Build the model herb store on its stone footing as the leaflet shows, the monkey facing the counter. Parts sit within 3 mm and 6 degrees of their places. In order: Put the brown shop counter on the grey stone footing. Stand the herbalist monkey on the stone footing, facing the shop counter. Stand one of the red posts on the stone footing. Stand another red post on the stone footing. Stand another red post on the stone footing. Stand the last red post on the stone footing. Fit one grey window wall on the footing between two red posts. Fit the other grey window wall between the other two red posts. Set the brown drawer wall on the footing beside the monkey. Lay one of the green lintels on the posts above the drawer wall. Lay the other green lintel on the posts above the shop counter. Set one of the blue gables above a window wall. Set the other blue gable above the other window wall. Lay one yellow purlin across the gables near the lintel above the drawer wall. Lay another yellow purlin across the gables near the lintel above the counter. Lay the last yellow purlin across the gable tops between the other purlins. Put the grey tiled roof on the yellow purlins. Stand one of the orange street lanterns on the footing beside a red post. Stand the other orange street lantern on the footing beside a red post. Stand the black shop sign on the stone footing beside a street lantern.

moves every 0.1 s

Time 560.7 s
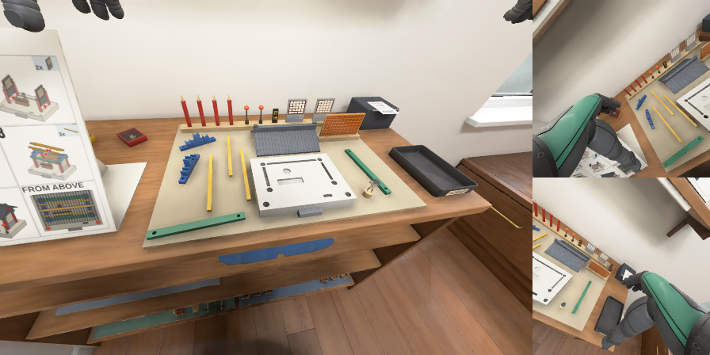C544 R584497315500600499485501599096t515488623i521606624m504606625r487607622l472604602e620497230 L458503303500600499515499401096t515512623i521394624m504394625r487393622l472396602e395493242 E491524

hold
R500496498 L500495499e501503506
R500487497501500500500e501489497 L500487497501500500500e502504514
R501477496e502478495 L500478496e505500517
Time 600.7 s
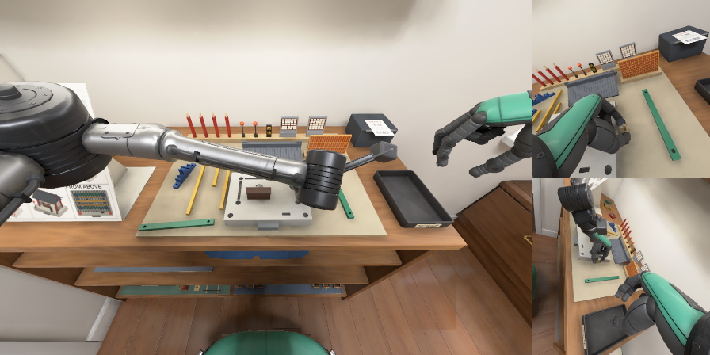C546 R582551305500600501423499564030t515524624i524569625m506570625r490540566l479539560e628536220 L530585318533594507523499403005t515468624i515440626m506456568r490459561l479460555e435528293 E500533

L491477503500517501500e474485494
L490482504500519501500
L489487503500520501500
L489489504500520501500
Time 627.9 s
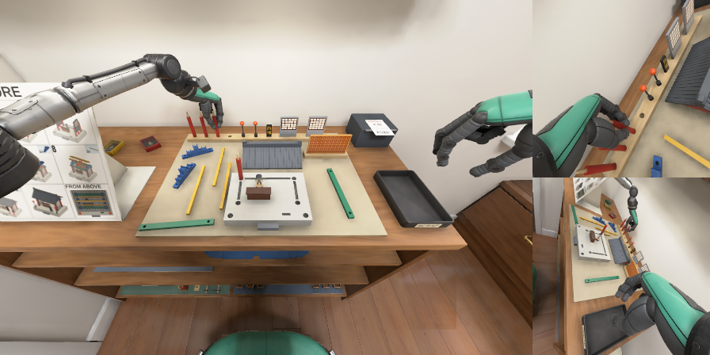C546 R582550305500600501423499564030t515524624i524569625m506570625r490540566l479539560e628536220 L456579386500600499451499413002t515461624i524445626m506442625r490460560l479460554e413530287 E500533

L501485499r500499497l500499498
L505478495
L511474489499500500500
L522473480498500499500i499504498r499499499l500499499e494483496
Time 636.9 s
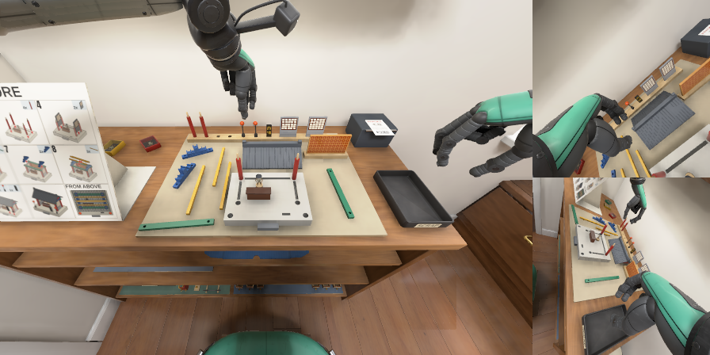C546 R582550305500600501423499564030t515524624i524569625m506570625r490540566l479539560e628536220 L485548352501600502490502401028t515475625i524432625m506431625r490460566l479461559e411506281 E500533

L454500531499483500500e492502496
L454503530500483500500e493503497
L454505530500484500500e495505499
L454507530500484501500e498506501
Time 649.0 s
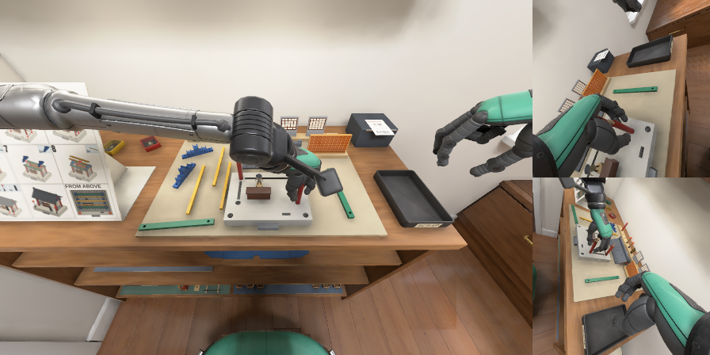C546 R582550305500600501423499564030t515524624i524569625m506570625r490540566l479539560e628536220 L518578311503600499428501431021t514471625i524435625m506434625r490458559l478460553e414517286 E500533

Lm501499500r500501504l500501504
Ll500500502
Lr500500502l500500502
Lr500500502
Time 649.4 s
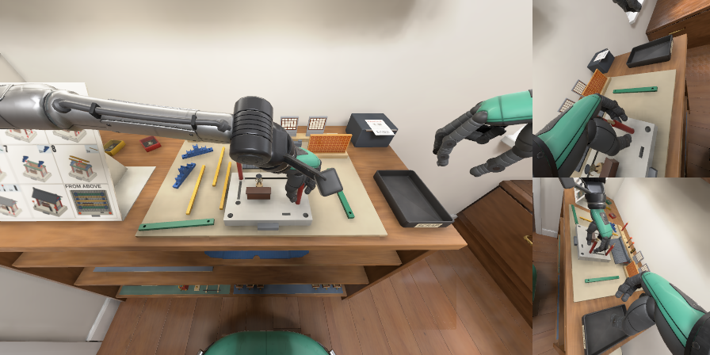C546 R582550305500600501423499564030t515524624i524569625m506570625r490540566l479539560e628536220 L518578311503600499428501431024t515472624i524434625m507434625r490459564l478461558e414517286 E500533

Lr500500502
Lr500500502l501500501
Ll501500501
hold
L500495500r500501501l500500501
L500485500
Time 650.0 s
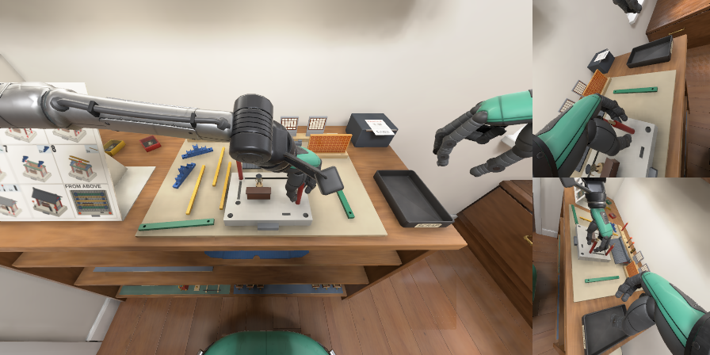C546 R582550305500600501423499564030t515524624i524569625m506570625r490540566l479539560e628536220 L518577311503600499428501431024t515472624i524434625m507433625r490460566l479461559e414517286 E500533

L500474500
L500466499e498484495
L494464505500497500500t500502500i500498500m500498500e497482493
L483466517500492501500
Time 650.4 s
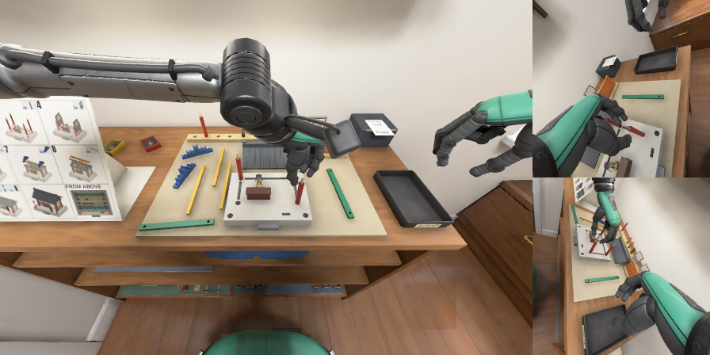C546 R582550305500600501423499564030t515524624i524569625m506570625r490540566l479539560e628536220 L516563313502600499430501429026t515473625i524433625m507432625r490460566l479461560e413511284 E500533

L472472528500488500500
L465480535500485500500
L462486538500484501500
L462488539500484501500e489498492
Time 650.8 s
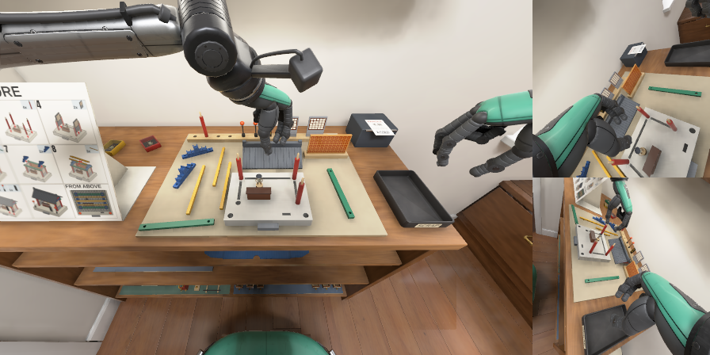C546 R582550305500600501423499564030t515524624i524569625m506570625r490540566l479539560e628536220 L502555328502600500447501415028t515474625i524432625m507432625r490460566l479461560e407510280 E500533

L463489540500484500500e491495492
L462491540500484500500e494498495
L461492539500484501500e495499496
L461494539500484501500
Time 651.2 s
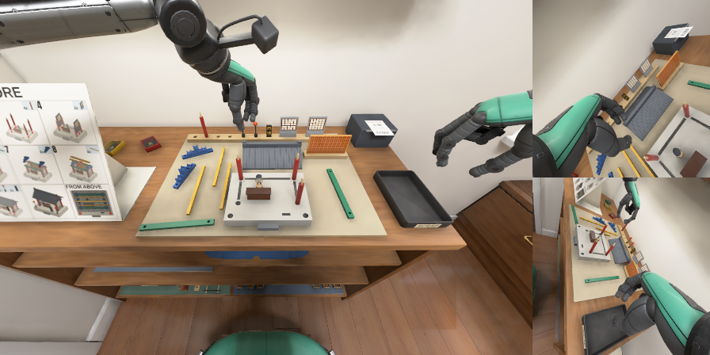C546 R582551306500600501423499564030t515524624i524569625m506570625r490540566l479539560e628536220 L485551345502600499468500405028t515474625i524432625m507432625r490460566l479461560e403509277 E500533

L461495540501484501500
L462498540501484501500
L462499540500484501500
L462501540500484501500
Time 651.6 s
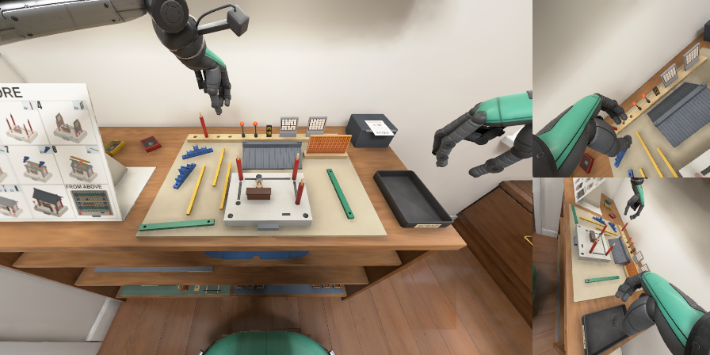C546 R582551306500600501423499564030t515524624i524569625m506570625r490540566l479539560e628536220 L469551362501600499491500400028t515474625i524432625m507432625r490460566l479461560e404510278 E500533

L462505540500484500500e508501507
L462509539500484500500
L463514538501485501500
L466522535501485501500
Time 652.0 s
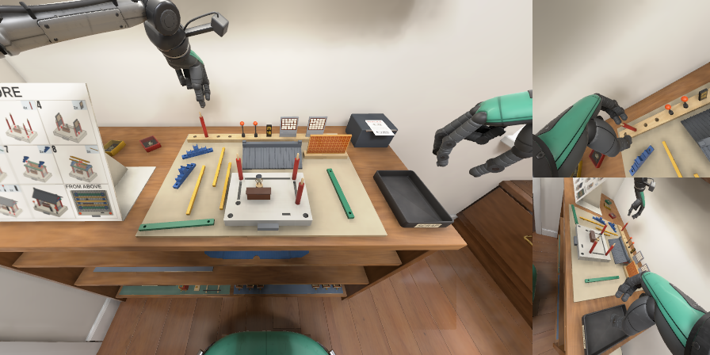C546 R582550305500600501423499564030t515524624i524569625m506570625r490540566l479539560e628536220 L453555378501600499514499401028t515474625i524432625m507432625r490460566l479461560e409512282 E500533

L473529529501488501500
L483534519500493500500
L491532510501497500500
L497525503e500506502
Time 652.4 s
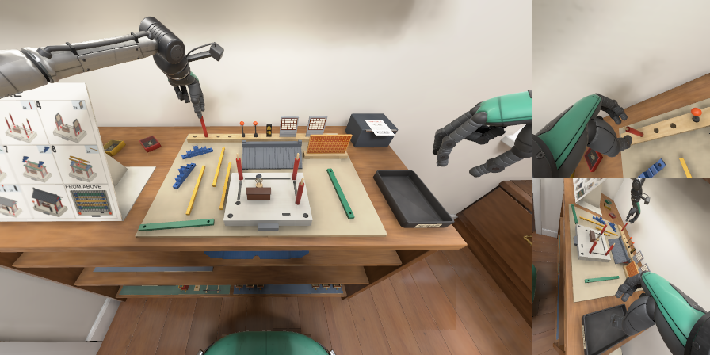C546 R582550305500600501423499564030t515524624i524569625m506570625r490540566l479539560e628536220 L446568385501600500524499403028t515474625i524432625m507432625r490460566l479461560e412519285 E500533

L500514500e500501501
L501505500e500501500
hold
hold
hold
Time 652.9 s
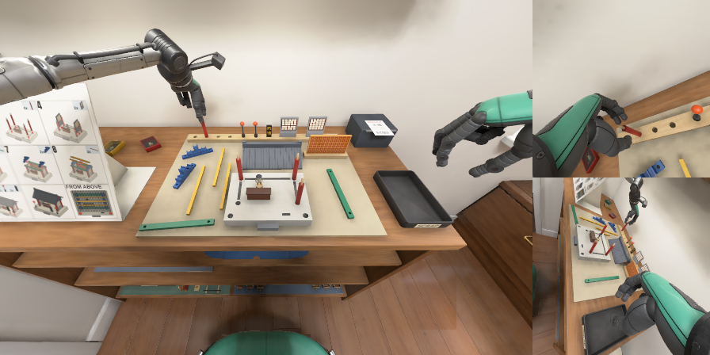C546 R582551305500600501423499564030t515524624i524569625m506570625r490540566l479539560e628536220 L446571386500600500524500403028t515474625i524432625m507432625r490460566l479461560e412519285 E500533

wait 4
L500506499499500500500
L499512499
L500515500
L500514500
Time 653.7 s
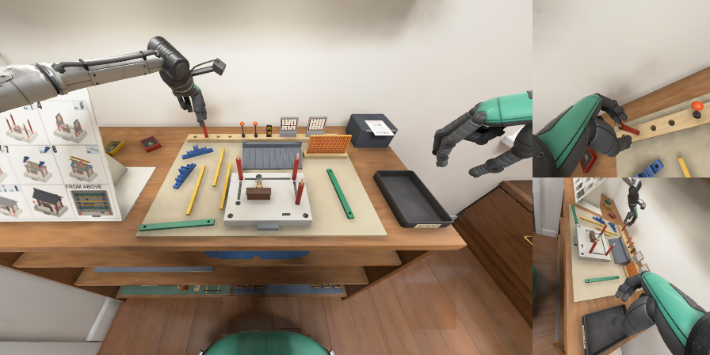C546 R582551305500600501423499564030t515524624i524569625m506570625r490540566l479539560e628536220 L446575386500600499524499403028t515474625i524432625m507432625r490460566l479461560e412521286 E500533

L500513500
L500510500
L500505500
hold
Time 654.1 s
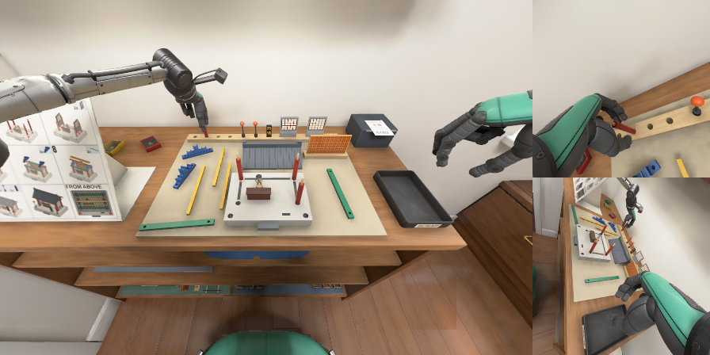C546 R582551305500600501423499564030t515524624i524569625m506570625r490540566l479539560e628536220 L446580386500600499524499403028t515474625i524432625m507432625r490460566l479461560e412523286 E500533

L500500499
Lt500494500i500504500m500505500
hold
Lt500494500i500505500m500505500
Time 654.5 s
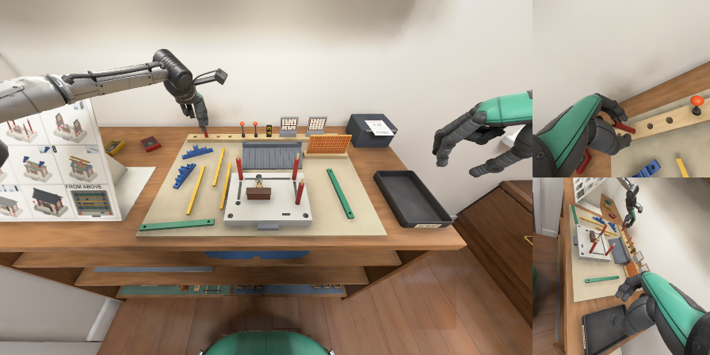C546 R582551305500600501423499564030t515524624i524569625m506570625r490540566l479539560e628536220 L446580385500600499524499403020t515470625i524435625m507435625r490460566l479461560e412523286 E500533

Lt500495500i500505500m500505500
Lt500496500i500505500m500505500
Lt500495500i500505500m500505500
Lt500495500i500505500m500505500
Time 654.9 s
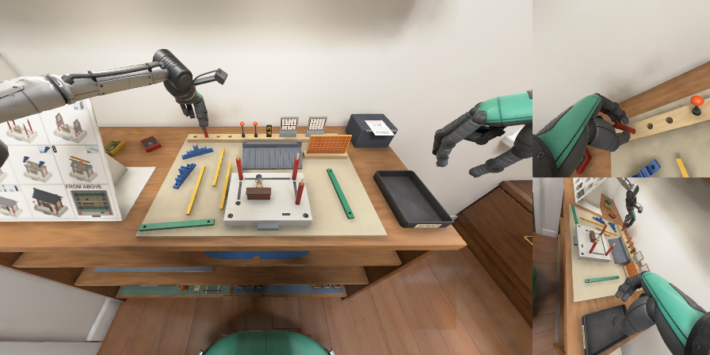C546 R582551305500600501423499564030t515524624i524569625m506570625r490540566l479539560e628536220 L446580385500600499524499403009t515465625i524441625m507441625r490460566l479461560e412523286 E500533

Lt500495500i500505500m500505500
Lt500500499i500505500m500501500
Lt500495498i499502499m499502499
Lt501490497i499502499m499503498r500500498l500500498
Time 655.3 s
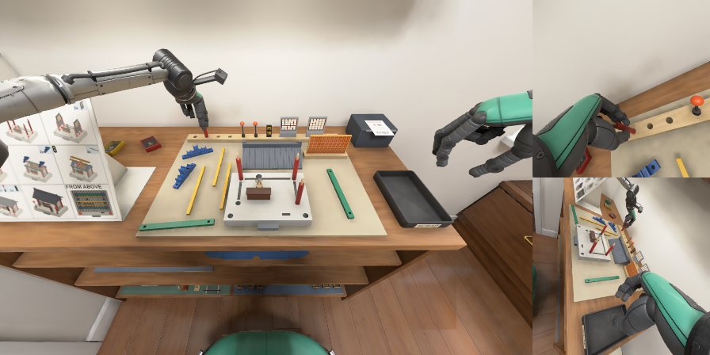C546 R582551306500600501423499564030t515524624i524569625m506570625r490540566l479539560e628536220 L446580385500600499524499403005t515464625i524444626m506444626r490460566l479461560e412523286 E500533

Lt501489497m500504498r500500497l501500497
Lt501493498i499503499m500503499r500500497
Li499505498r500500497l501500497
Lr500500497
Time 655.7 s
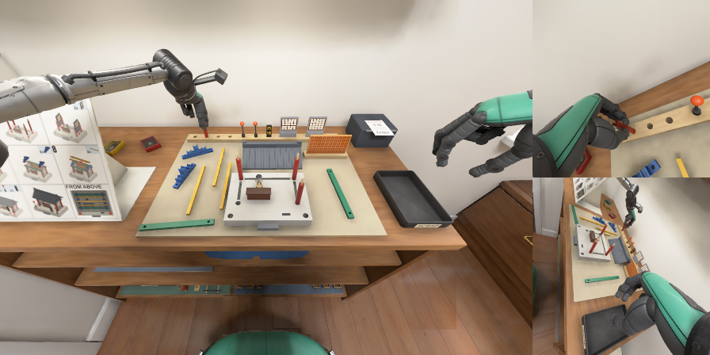C546 R582551305500600501423499564030t515524624i524569625m506570625r490540566l479539560e628536220 L446580385500600499524499403003t515462624i524443626m506444625r490460563l479461556e412523286 E500533

Lr500500497l500500498
Lr500500497l500500498
L500496500t500493498l500499498
L500489500m500503498r500499498l500499498
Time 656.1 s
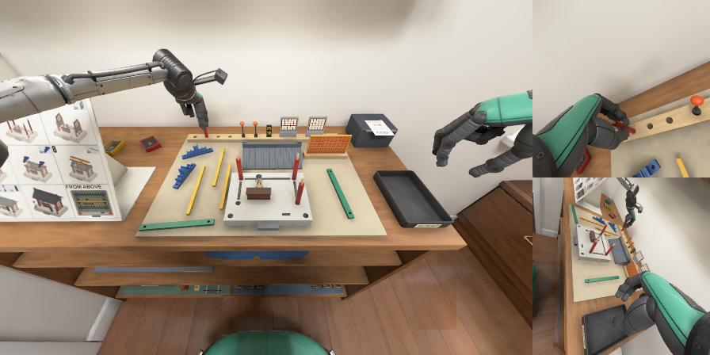C546 R582551305500600501423499564030t515524624i524569625m506570625r490540566l479539560e628536220 L446579385500600499524499403003t515462624i524443625m506444625r491460559l479460554e412523286 E500533

L502483496500498500500i498504498
L505481488500496499500r499499499l500499499
L511481476499492499500r499499499l500499499
L517484464498489498500t501492497i499505498l500499499e489483490
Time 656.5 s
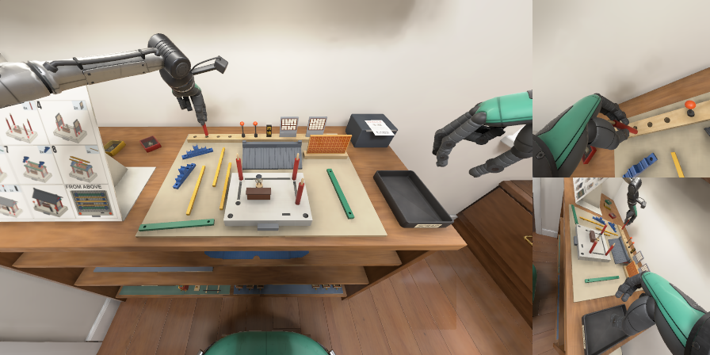C546 R582551305500600501423499564030t515524624i524569625m506570625r490540566l479539560e628536220 L448572380501600499530498404003t515462624i524443625m506444625r490459558l478459552e410519284 E500533

L521487456498486497500r500499499e489484490
L523489453498485496500t501491497i499506498r500499499e490486490
L523491453498486496500l500500499e492490492
L523492453498486497500r500499499e496489494
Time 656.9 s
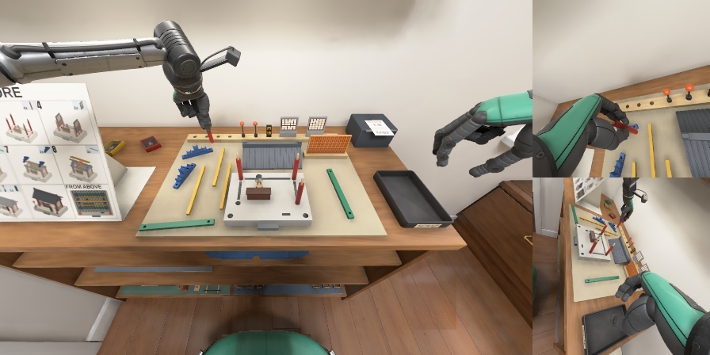C546 R582551305500600501423499564030t515524624i524569625m506570625r490540566l479539560e628536220 L458567362507600498548495412003t515461624i524443625m506444625r490458557l478458551e405513280 E500533

L524494452498486497500e499492497
L524493452498486497500e502490497
L524494451498486496500
L524495451499486496500
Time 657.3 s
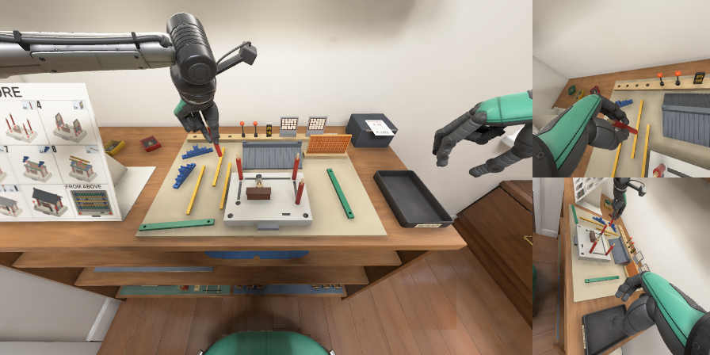C546 R582551305500600501423499564030t515524624i524569625m506570625r490540566l479539560e628536220 L468564341512599499565491424003t515461624i524443625m506444625r490458556l478458551e405509278 E500533

L524496451499486497500
L524497451499486497500e511490503
L523499453499486496500
L522502455499486496500
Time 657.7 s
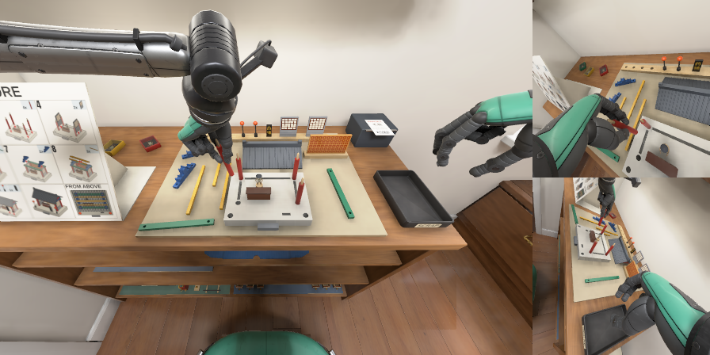C546 R582550305500600501423499564030t515524624i524569625m506570625r490540566l479539560e628536220 L478563321517599502578488439003t515461624i524443625m506444625r490458556l478458551e408506279 E500533

L518507464499489497500e515490504
L511515478499494499500e513489502
L505518490e508495502
L502517497
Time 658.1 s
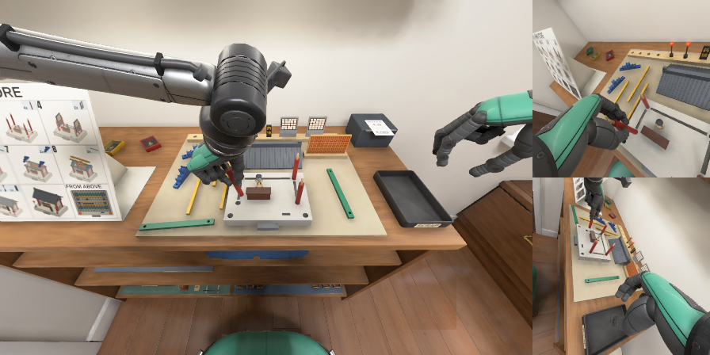C546 R582551305500600501423499564030t515524624i524569625m506570625r490540566l479539560e628536220 L483568311519598504584486448003t515461624i524443625m506444625r490458556l478458551e413503281 E500533

L501511499
hold
L500501500
hold
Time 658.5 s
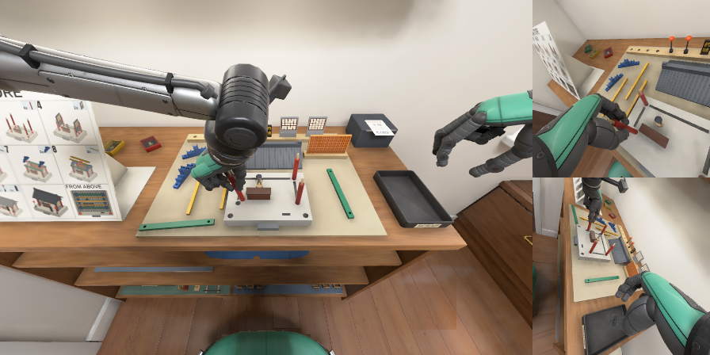C546 R582551305500600501423499564030t515524624i524569625m506570625r490540566l479539560e628536220 L483571311519598504584486447003t515461624i524443625m506444625r490458556l478458551e414504282 E500533

hold
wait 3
L498500499
L497502499501500500500
L496503499
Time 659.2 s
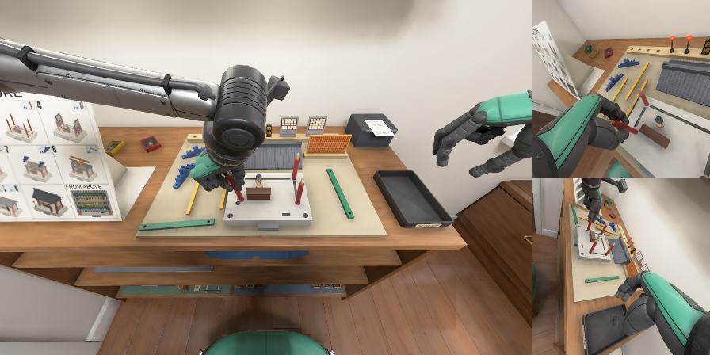C546 R582551305500600501423499564030t515524624i524569625m506570625r490540566l479539560e628536220 L482572311519598504584486447003t515461624i524443625m506444625r490458556l478458551e413505281 E500533

L495503498
L495503498501500500500
L496503499
L498504499
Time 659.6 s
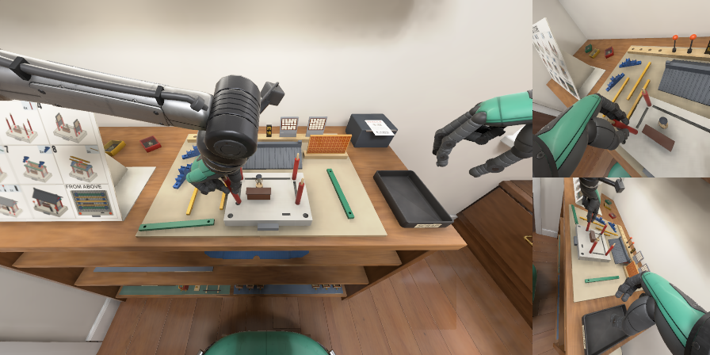C546 R582551305500600501423499564030t515524624i524569625m506570625r490540566l479539560e628536220 L481573310519598505584487447003t515461624i524443625m506444625r490458556l478458551e411505281 E500533

L499504499
hold
L499500500
L498500500t500492498i498507498r500499500
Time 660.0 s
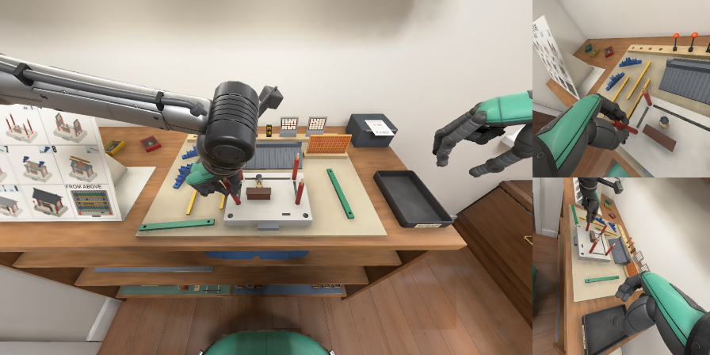C546 R582551305500600501423499564030t515524624i524569625m506570625r490540566l479539560e628536220 L480574310519598505584487447003t515461624i524443625m506444625r490458556l478458551e411506281 E500533

L498500500
L498500499
L500500500500500503500
L504500501499500507500
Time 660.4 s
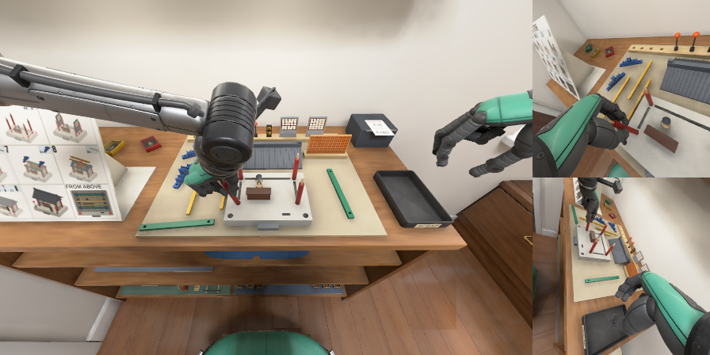C546 R582551305500600501423499564030t515524624i524569625m506570625r490540566l479539560e628536220 L480574310517598505584488447003t514462624i524443625m506444625r490457556l478458551e411506281 E500533

L507500501498500509500
L508501501497500510500e527489507
L507501501497500510500e527487505
L506501501498500508500e522489503
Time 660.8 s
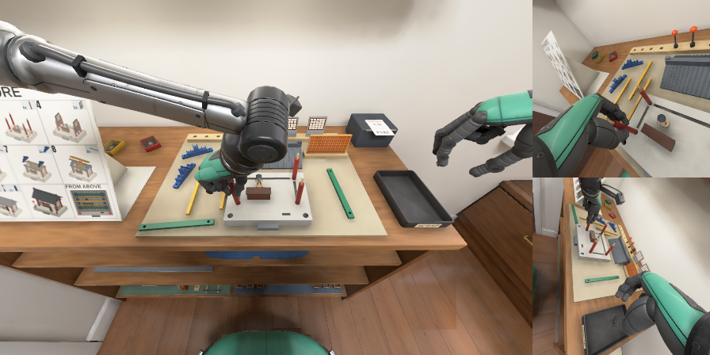C546 R582550305500600501423499564030t515524624i524569625m506570625r490540566l479539560e628536220 L482575311504600501585498447003t514462624i523443625m506444625r490457556l478458551e422502284 E500533

L503502500e513493501
L501503500e505499501
L500503500
L500505500
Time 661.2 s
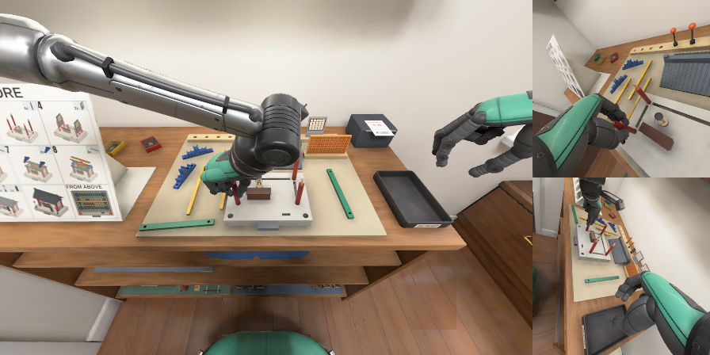C546 R582551306500600501423499564030t515524624i524569625m506570625r490540566l479539560e628536220 L483576311500600501585500448003t514462624i523443625m506444625r490457556l478458551e425501285 E500533

L500504500
L500504500
L500504500
L500503500
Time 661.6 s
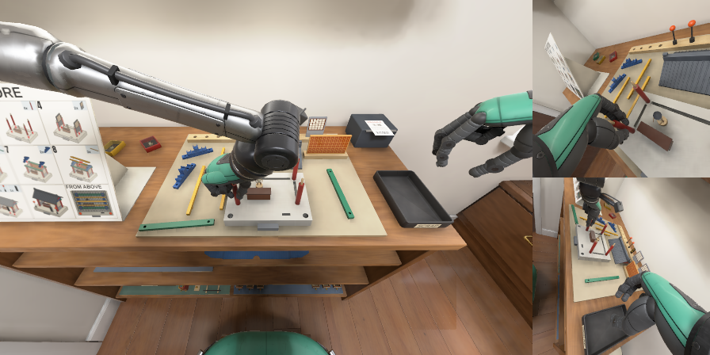C546 R582551306500600501423499564030t515524624i524569625m506570625r490540566l479539560e628536220 L483578311500600501585500447003t514462624i523443625m506444625r490457556l478458551e425502285 E500533

hold
L500501499
hold
hold
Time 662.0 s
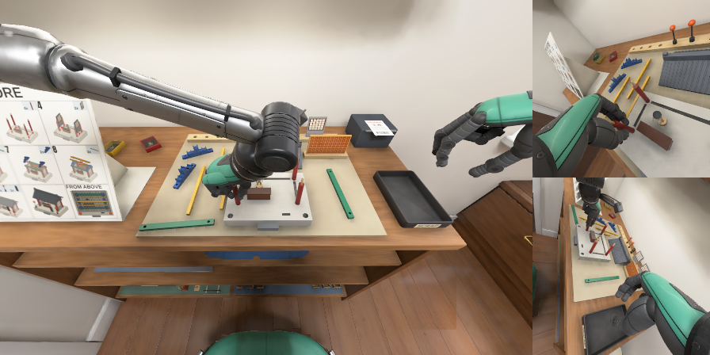C546 R582551306500600501423499564030t515524624i524569625m506570625r490540566l479539560e628536220 L483578311500600501585500447003t514462624i523443625m506444625r490457556l478458551e425502285 E500533

Lt501495499i499503499m500501500
Lt500499500i500501500m500501500
Lt500501500i500499500m500499500
Lt500501500i500498500m500498500
Lt500502500i500498500m500497500
Lt500502500i500497500m500497500
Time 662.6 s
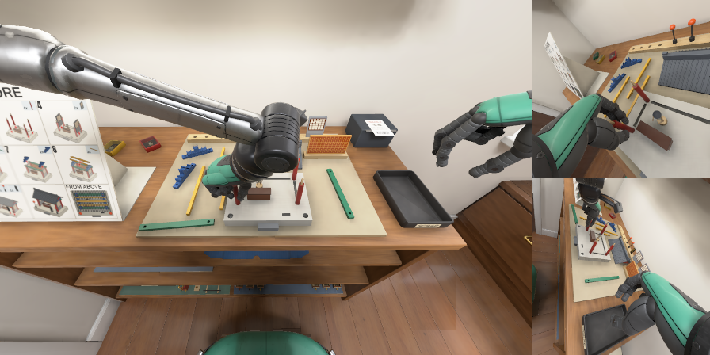C546 R582551306500600501423499564030t515524624i524569625m506570625r490540566l479539560e628536220 L483579311500600501585500447007t514464625i524441626m506442625r490457556l478458551e426502285 E500533

Lt501508500i500492500m500492500r500501502l500501501
Lt501508500i500493500r500500504l501502505
Li500496500r500501504l500501504
Lr500503504l500501503
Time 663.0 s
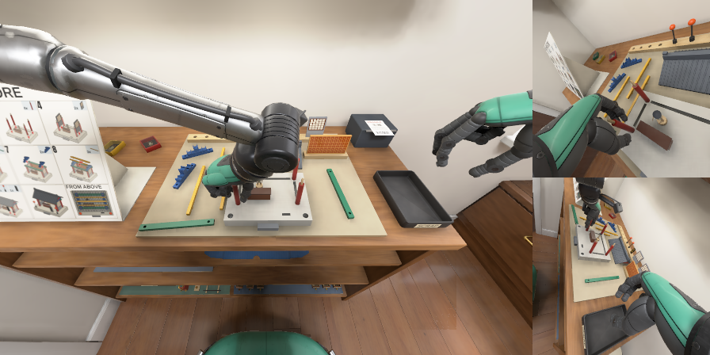C546 R582551306500600501423499564030t515524624i524569625m506570625r490540566l479539560e628536220 L483579311500600501585500447022t515472625i524434626m506435625r490457560l478460554e426502285 E500533

Lr500503504l501501504
Lr500501505l501501504
hold
Lr500500502l500500502
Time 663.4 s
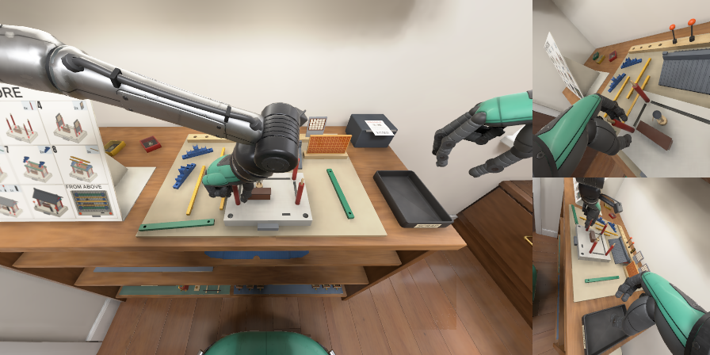C546 R582551306500600501423499564030t515524624i524569625m506570625r490540566l479539560e628536220 L483579311500600501585500447023t515472625i524434626m506434625r490460565l479461559e426502285 E500533

Lr500500501
hold
hold
R496497509500503500500t500504500i500496500m500496500 L500490500
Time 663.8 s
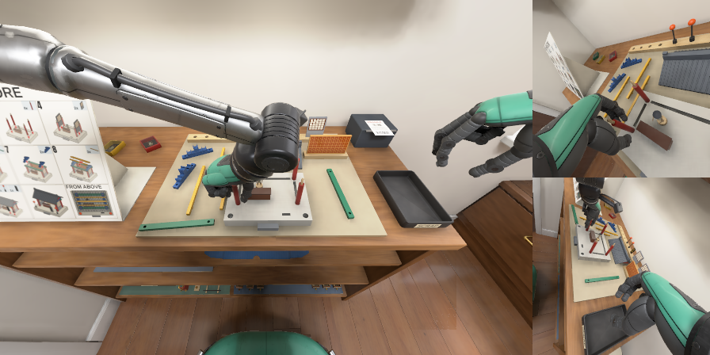C546 R582551306500600501423499564030t515524624i524569625m506570625r490540566l479539560e628536220 L483579311500600501585500447023t515472625i524434626m506434625r490460566l479461560e426502285 E500533

R490494519500506500500i500498500m500499500r500500499 L500480500e500484492
R484496532500510500500t500502500i500498500m500499500r499500500 L500471500e501473486
R480500541500513500500t500502500i500499500m500499500 L499466499500501500500t500502500i500498500m500498501e500472483
R477502546500515501500t501506498i500496499m500496499r500501499l500500499 L497467499500505501500t500503500i500497500m500496501e493479484
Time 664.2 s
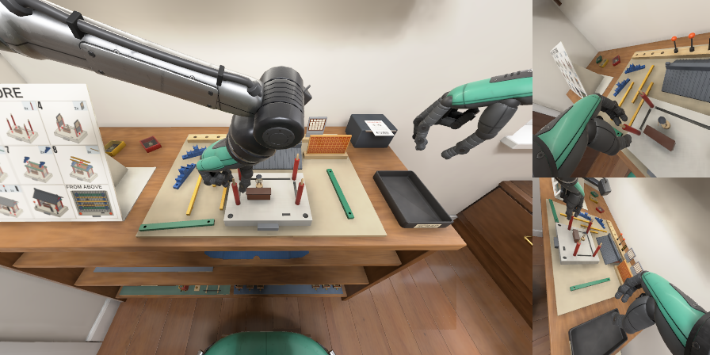C546 R576549318500600500432500574025t515527624i524566625m506568625r490540566l479539560e627528230 L483568311500600501585500447024t515473625i524434626m506434625r490460566l479461560e425493280 E500533

R476504548500515501500t500501500i500499500m500501500r500501500l501500500 L494472499500510501500m500497500e485487486
R475505549500515500500t500504499i500497500m500499500r500500499l500500499 L491480499500514500500e479493487
R475507549500515500500t500498501i500501500m500500501r500500501l500500501 L489487498500517500500
R476507548501515500500t500502500i500499500m500498500r500499500l500499500 L488491498500519500500
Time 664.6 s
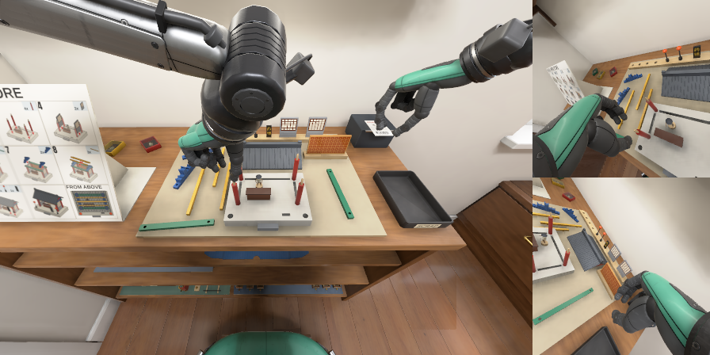C546 R566552338500600499450501587019t515531624i524563625m506566625r490540565l478539559e622516247 L479559310500600501573501432029t515475625i524431626m506431625r490460566l479461560e417490275 E500533

R477508548501515500500t500498501i500502500m500499500r500500501 L488493498500519500500
R476508548501515501500e471482540 L488493497500519500500
R476509548501515501500 L488493497500518500500
R477509548501514500500t500499500 L487494498500518500500
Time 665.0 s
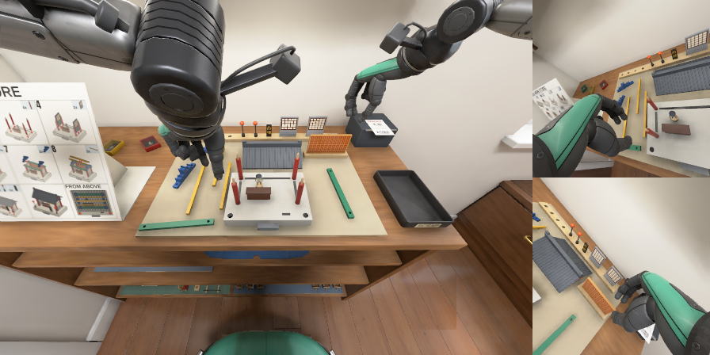C546 R556555358499600499470501595021t515529625i524565625m506565625r490540566l479539559e610509264 L474555309500600501552501414029t515475625i524431626m506431625r490460566l479461560e405492268 E500533

R477511548501514500500 L487494498500519501500e472508481
R477512548501515500500 L487494498500519501500
R478513546500514500500 L487494497500519500500
R481515540500512500500e456506530 L487495497500518500500
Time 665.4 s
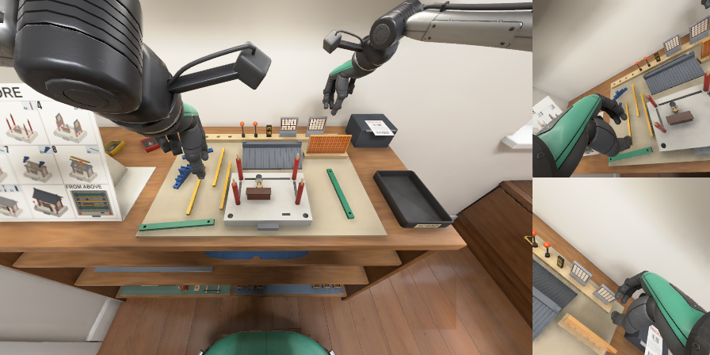C546 R547560378499600499489501599022t515529624i524565625m506565625r490540566l479539559e591509280 L469553308500600501526501403029t515475625i524431626m506431625r490460566l479461560e393497260 E500533

R484516531501510500500 L487496498500518500500
R492515518 L488495498500519500500
R498514507 L488495497500519500500
R501508501 L488495497500519500500
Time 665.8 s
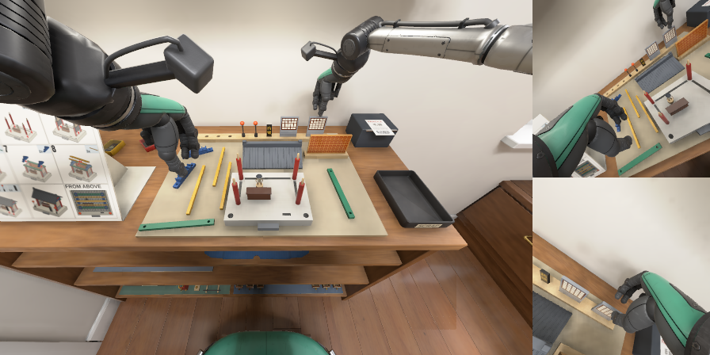C546 R542567387498600499498501600022t515529624i524565625m506565625r490540566l479539559e581512286 L464551307500600501499501400029t515475625i524431626m506431625r490460566l479461560e383506251 E500533

L487496497500519501500
L487497497500519501500
L487497497500518500500
L487497497500518500500
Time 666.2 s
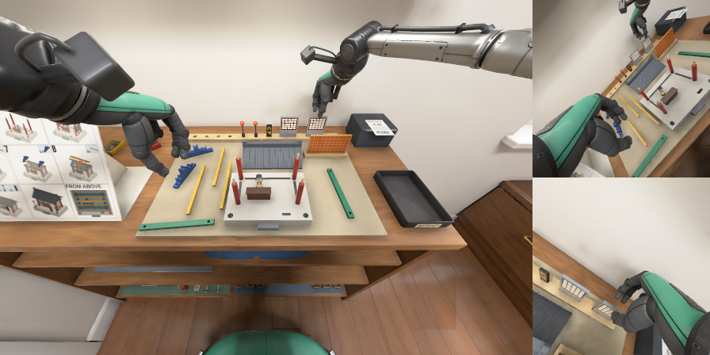C546 R542568387499600500498500600022t515529624i524565625m506565625r490540566l479539559e581512286 L458550306500600501471501404029t515475625i524431626m506431625r490460566l479461560e376515242 E500533

L487497497500519500500
L487497498500519500500
L487498498500519501500
L488499498500519501500
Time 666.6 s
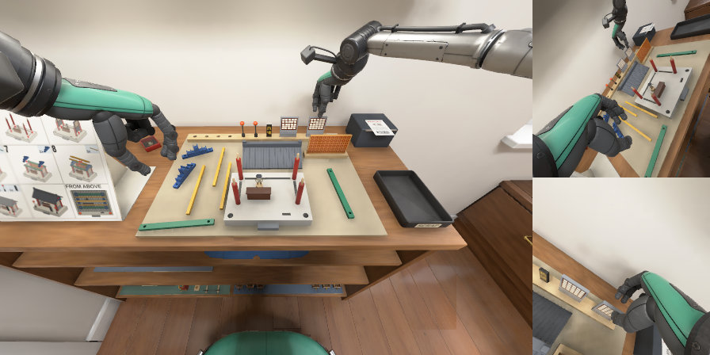C546 R542568387499600500498500600022t515529624i524565625m506565625r490540566l479539559e582512286 L453549305500600501446501416030t515475625i524431626m506431625r490460566l479461560e373522236 E500533

L488499498500518500500
L489500498500516500500
L491502498500514500500
L493504498499510501500
